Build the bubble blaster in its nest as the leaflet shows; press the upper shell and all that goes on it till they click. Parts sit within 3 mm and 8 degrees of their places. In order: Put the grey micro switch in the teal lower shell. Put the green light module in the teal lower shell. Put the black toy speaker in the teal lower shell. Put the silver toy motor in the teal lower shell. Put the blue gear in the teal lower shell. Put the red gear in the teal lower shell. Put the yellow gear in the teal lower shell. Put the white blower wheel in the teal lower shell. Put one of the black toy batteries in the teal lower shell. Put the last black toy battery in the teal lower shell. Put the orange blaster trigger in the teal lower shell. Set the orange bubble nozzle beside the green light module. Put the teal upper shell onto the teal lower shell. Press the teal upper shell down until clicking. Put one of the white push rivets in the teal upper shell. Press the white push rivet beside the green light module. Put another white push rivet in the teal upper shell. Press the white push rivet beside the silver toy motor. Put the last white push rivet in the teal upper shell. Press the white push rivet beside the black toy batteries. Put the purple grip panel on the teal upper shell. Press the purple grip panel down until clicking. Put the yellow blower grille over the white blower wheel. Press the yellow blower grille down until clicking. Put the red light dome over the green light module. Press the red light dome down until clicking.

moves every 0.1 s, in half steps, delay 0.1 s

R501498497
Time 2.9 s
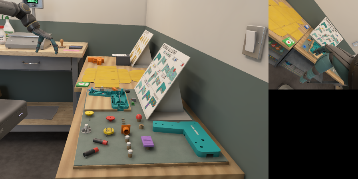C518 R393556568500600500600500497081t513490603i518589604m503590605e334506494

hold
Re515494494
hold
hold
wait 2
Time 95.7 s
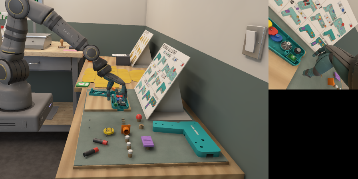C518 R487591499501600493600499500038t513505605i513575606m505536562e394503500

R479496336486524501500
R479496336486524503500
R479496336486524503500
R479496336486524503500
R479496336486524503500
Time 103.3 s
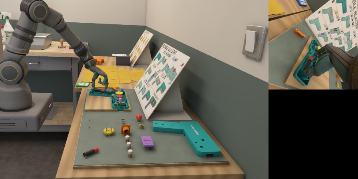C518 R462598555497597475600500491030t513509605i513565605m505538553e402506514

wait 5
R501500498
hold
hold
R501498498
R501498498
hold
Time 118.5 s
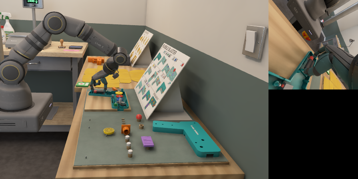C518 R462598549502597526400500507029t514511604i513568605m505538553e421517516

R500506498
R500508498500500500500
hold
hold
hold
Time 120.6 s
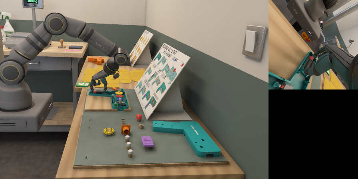C518 R461598549500597525400498506029t513511605i513568605m505538553e422518517

hold
hold
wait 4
R500504498500502502500
R501508498
R501508498501502504500
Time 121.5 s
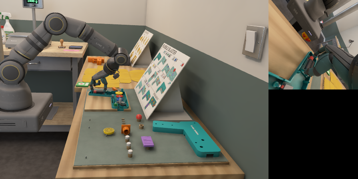C518 R461598549500597525400498506029t512511604i513568605m505538553e422518517

R502506500500502502500t502512499
hold
hold
R500502498
hold
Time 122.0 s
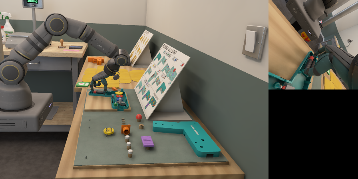C518 R462599549498597525400496508029t512511604i513568605m505538553e422519517

hold
hold
R502498500498500500500
R502494500499500502500
hold
hold
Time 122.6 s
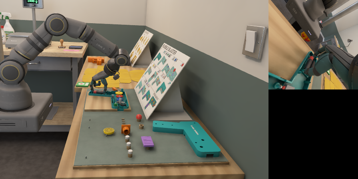C518 R462599549498597525400496508029t513511604i513568605m505538553e422519517

R500496498
hold
hold
hold
hold
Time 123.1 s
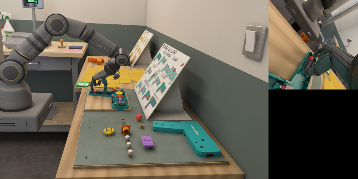C518 R462598549498597525400495508029t513511604i513568605m505538553e422519517

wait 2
R500504500
R498506500502500500500
R498508500
hold
R500502500
hold
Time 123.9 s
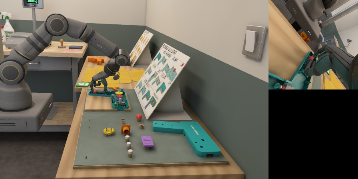C518 R461599549498597525400496508029t513511604i513568605m505538553e423519517

hold
hold
hold
R501498498
R501492498498500500500
hold
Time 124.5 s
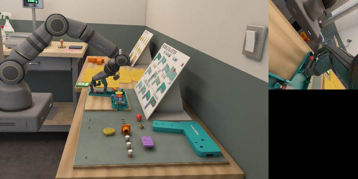C518 R462599549498597525400496508029t513511604i513568605m505538553e423519517

hold
hold
hold
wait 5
R501504498
R501508498502500501500
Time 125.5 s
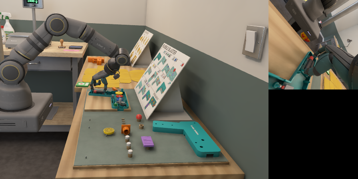C518 R462598549498597525400496508029t513511604i513568605m505538553e422519517

hold
R501506498e502504508
hold
hold
hold
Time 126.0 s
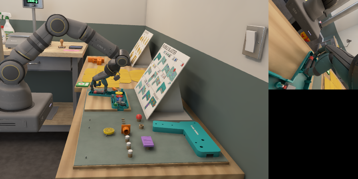C518 R462599549497597526400495508029t513511604i513568605m505538553e423520517

hold
hold
Rt500506500i500494500
R500502500t501500500i500499500
R498502500t500499500i500501500
Rt500499500i500502500
